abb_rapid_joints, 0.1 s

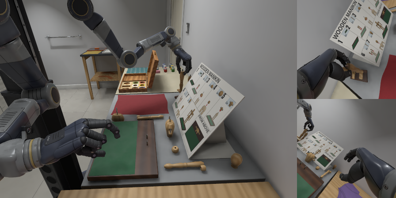R joints 84 -15 -18 101 82 -102 -94, 365 -243 207, 62 44 -65, 52 38 76, 50, tips 15 15 125, 24 79 126, 6 79 125, -10 40 66, -21 39 60. L joints 26 40 18 68 22 -91 -65, 542 422 192, 1 1 -100, -90 44 0, 17, tips 15 -30 124, 25 -65 126, 7 -60 124, -10 -40 60, -21 -40 54. Torso joints 717. Base. Camera 541 -524 491, -20 87 -46, 98 21 -3
T_ROB_R: MoveAbsJ [83.7,-15.0,-17.9,100.9,81.6,-101.6,-94.4], vmax, fine, tool0;
T_ROB_R: g_MoveTo 49.6;
T_ROB_R: Set_thumb [14.7,14.5,124.6];
T_ROB_R: Set_index [23.7,78.8,125.7];
T_ROB_R: Set_middle [6.0,79.4,125.1];
T_ROB_R: Set_ring [-9.8,40.0,66.2];
T_ROB_R: Set_little [-21.4,39.0,59.6];
T_ROB_L: MoveAbsJ [26.4,40.0,18.4,68.4,22.3,-91.2,-64.7], vmax, fine, tool0;
T_ROB_L: g_MoveTo 16.8;
T_ROB_L: Set_thumb [15.1,-30.4,124.3];
T_ROB_L: Set_index [24.6,-64.6,125.7];
T_ROB_L: Set_middle [6.6,-59.8,124.4];
T_ROB_L: Set_ring [-9.6,-40.0,59.6];
T_ROB_L: Set_little [-21.1,-40.1,54.1];
Set_torso [716.9];
Set_base [0.0,0.0,0.0];

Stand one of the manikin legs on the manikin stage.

T_ROB_R: Set_thumb [14.7,14.4,124.5];
T_ROB_R: Set_index [23.8,79.0,125.7];
T_ROB_R: Set_middle [5.9,79.5,125.1];
T_ROB_R: Set_ring [-10.1,40.2,66.7];
T_ROB_R: Set_little [-21.2,39.0,59.5];
T_ROB_L: MoveAbsJ [21.3,36.1,18.4,80.8,20.3,-94.0,-53.6], vmax, fine, tool0;
T_ROB_L: g_MoveTo 2.1;
T_ROB_L: Set_thumb [16.1,-41.4,121.3];
T_ROB_L: Set_index [23.3,-57.4,123.9];
T_ROB_L: Set_middle [6.5,-56.7,123.5];
T_ROB_L: Set_ring [-9.6,-41.0,57.6];
T_ROB_L: Set_little [-21.1,-41.1,52.1];
Set_base [0.0,-0.1,0.0];
